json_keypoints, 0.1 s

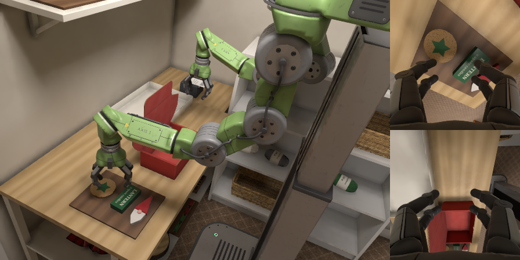R 426 -292 203, 0 0 -100, -100 2 0, 59, tips 18 -38 147, 18 38 146, -18 38 146, -18 -38 146. L 493 262 90, 0 0 -100, -86 -51 0, 71, tips 19 44 146, 18 -43 146, -18 -43 146, -18 44 146. Base. Camera 43 831 854, 25 -77 -59, -91 -39 13
{"right": {"points": [425.7, -292.3, 323.0, 465.8, -293.2, 203.2, 386.4, -291.4, 202.9], "thumb": [18.4, -37.6, 146.6], "index": [18.4, 37.8, 146.5], "middle": [-18.4, 37.8, 146.5], "ring": [-18.4, -37.8, 146.5]}, "left": {"points": [493.4, 261.7, 210.5, 454.2, 238.2, 90.6, 532.1, 284.8, 90.3], "thumb": [18.7, 43.6, 146.3], "index": [18.4, -43.2, 146.5], "middle": [-18.4, -43.2, 146.5], "ring": [-18.4, 43.5, 146.4]}, "base": [0.0, 0.0, 0.000]}

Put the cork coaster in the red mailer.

{"right": {"points": [426.7, -292.1, 322.4, 466.9, -293.1, 202.5, 387.2, -291.1, 202.3], "thumb": [18.4, -37.7, 146.6], "index": [18.4, 38.2, 146.5], "middle": [-18.4, 38.2, 146.5], "ring": [-18.4, -38.2, 146.5]}, "left": {"points": [503.4, 260.2, 206.8, 447.3, 244.3, 87.0, 558.6, 275.9, 86.6], "thumb": [18.7, 56.6, 146.3], "index": [18.4, -57.1, 146.5], "middle": [-18.4, -57.1, 146.5], "ring": [-18.4, 56.5, 146.4]}, "base": [-0.2, 0.0, 0.000]}
